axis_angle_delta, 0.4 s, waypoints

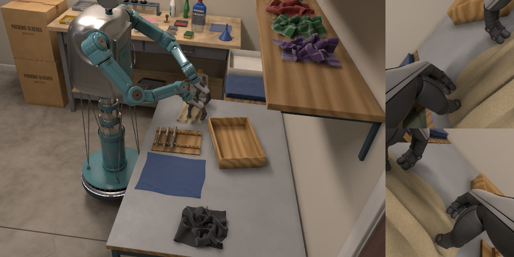R 552 -69 816, -3 -1 -100, 100 7 -3, 51, tips 15 14 124, 21 81 126, 4 79 125. L 568 95 816, -4 0 -100, -100 7 4, 22, tips 15 -28 124, 21 -64 126, 4 -65 125. Base. Camera 683 -1730 1960, -7 80 -59, 99 13 6

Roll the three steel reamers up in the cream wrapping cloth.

right position: 0.7 0.1 -0.1; rotation: 0.22 0.97 -0.08 0.3; gripper: 1.8; thumb: 0.0 1.6 0.0; index: 0.0 -2.0 0.0; middle: 0.0 -1.7 0.0
left position: 0.6 0.0 -0.1; rotation: 0.38 0.92 0.11 0.2; gripper: 1.0; thumb: 0.1 -0.8 -0.2; index: 0.0 0.8 -0.2; middle: 0.0 0.5 -0.1
base: 0.0 0.0 0.0
